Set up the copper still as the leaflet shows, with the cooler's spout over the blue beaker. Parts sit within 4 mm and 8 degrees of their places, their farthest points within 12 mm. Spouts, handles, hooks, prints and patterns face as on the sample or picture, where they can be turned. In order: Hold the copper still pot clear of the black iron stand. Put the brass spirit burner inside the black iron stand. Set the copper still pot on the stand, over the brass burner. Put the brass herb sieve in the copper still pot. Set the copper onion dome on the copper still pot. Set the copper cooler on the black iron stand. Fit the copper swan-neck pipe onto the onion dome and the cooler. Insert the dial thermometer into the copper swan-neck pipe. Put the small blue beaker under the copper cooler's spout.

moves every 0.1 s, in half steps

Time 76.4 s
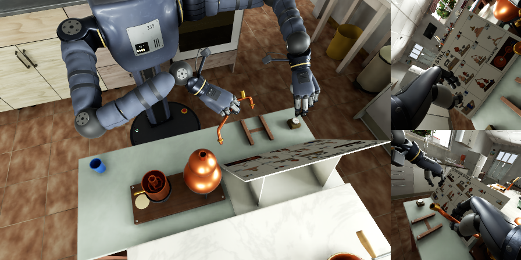C559 R529652365543589514573475437006t515536624i524558625m507557625r490543556l478542551e418637341 L588656365524593472507527596020t515470624i524436625m506435625r490460566l478461560e579618481

R432434447527506507500e434466479 L439446452499500505500t500496500i500504500m500504500
R435440441527506507500 L431440446497498506500t500496500i500504500m500504500
R435444434529506506500 L429438442497498506500t500496500i500504500m500504500
R438448430530506508500 L431438443497500506500t500496500i500505500m500504500e497470437
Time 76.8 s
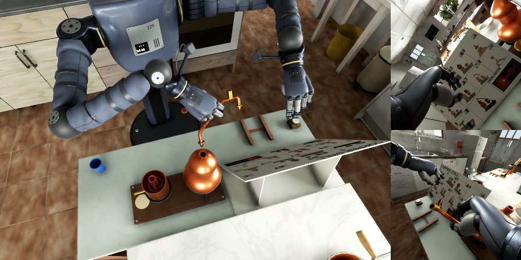C559 R514639353539587531571492430006t515536624i524558625m507557625r490543556l478542551e404631337 L574643353520593470505529595010t515466624i524441625m506440625r490460566l478461560e579614469

R442452425530506508500 L431438443497500506500t500496500i500505500m500504500
R444456421527506507500 L430438444497498506500t500496500i500505500m500504500
R446462416527506507500 L430440444495498508500t500496500i500505500m500504500
R448466412527506507500 L430440444494500506500t500495500i500505500m500505500
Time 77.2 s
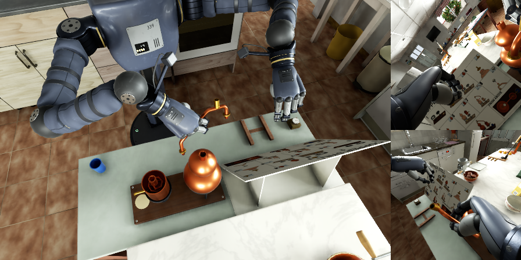C559 R501629337537580547568512427006t515536624i524558625m507557625r490543556l478542551e396627336 L559630341515593468502532595000t515461624i524447626m506445625r490460566l478461560e577608454

R450470411527506507500 L430438444496500505500t500498500i500501500m499500500e475462431
R453470412527506507500 L430438444497500506500t501490497i499505498m500504498r500500499l500499499e470458429
R453470412527506507500 L430438444497498506500t502479491i497511495m499510495r500500497l501500497e466464430
R454472414526506505500 L432440445495498508500t504469484i495516493m499515492l501500497e462466432
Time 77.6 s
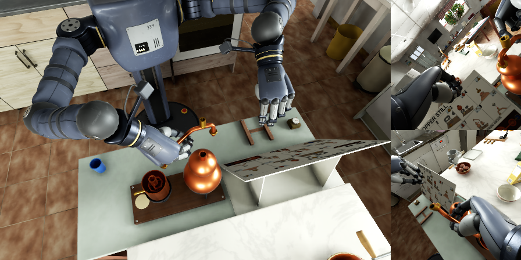C559 R491623318535570562564530429006t515536624i524558625m507557625r490543556l478542551e395623336 L543617328511593466500534594000t515456624i524449625m506449624r490460565l478461559e571599439

R459486427522506506500 L438446451t503477489i496513495m499511495r500500497l501499497e461468442
R470502446516506504500 L447452457496500505500t501487494i496507497m500505497r500500497l501499497e463472450
R483516471509504504500t502514495i499495498 L462466471t499500500i497500500m500499501r500500497
R495520491 L478478483t499505501i499499500m500497502r500500497l500500498
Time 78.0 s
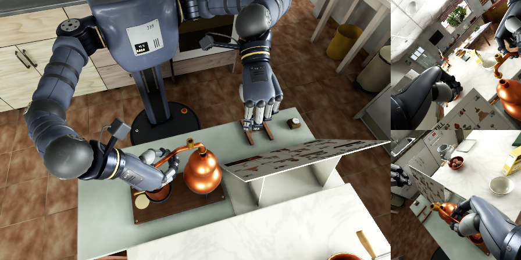C559 R484622305536563569560542432006t515536624i524558625m507557625r490543556l478542551e398620336 L531607319508593464499536593000t516450622i525450625m506452623r490460561l479460555e563594428

R501514502 L491490493498500501500t499505501m500497502r500499497l500500498
Lt499505500i500501500r500499499l500499499
Lt498504500m499497501r500498500
Li501500500r500499501l500500501
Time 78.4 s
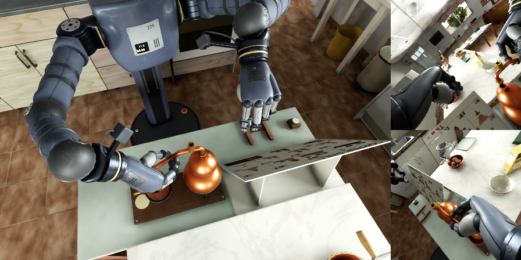C559 R484624306535563569560542432006t516537624i524558625m507557625r490543556l478542551e398621336 L530605318508593463498537593000t515452621i525450626m505451624r490459559l479459553e562593427

Lt498504501m499497502
R501500502501498497500 Lr500500501
R502500503502496496500 Lm500497502
R503504505504496495500 Li500499501
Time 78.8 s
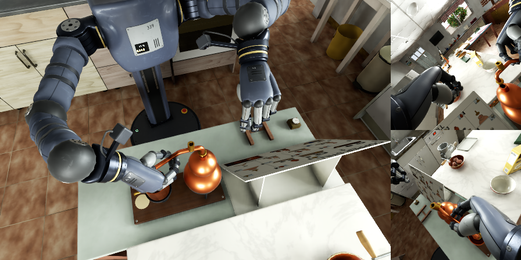C559 R484624306535562570561542433006t516537624i524558625m507557625r490543556l478542551e398621336 L530605318508593463498537593000t515452621i526450625m504451624r490459560l478460554e562593427

R503510505504496495500 Lt499504501m500496502l500500501
R501514502
R500514500
R500512500 Ll501500500
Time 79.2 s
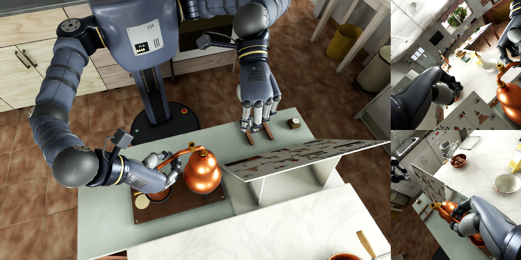C559 R484627306535560572563541435006t516537624i524558625m507557625r490543556l478542551e398624336 L530605318508593463498537593000t515454621i526449626m504448625r490459560l478460555e562593427

R499510503
Li500501500
Lt500496498i499503499m500503498r500500501
Lt501483492i497510496m499509495r499500500
